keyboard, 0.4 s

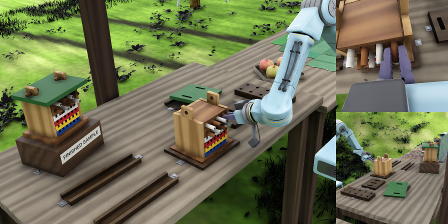R 145 636 1125, -65 43 63, 69 -1 72, 11. Base. Camera 771, -4 47 88, 100 8 0

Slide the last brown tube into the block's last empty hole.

> a1 w1 x3
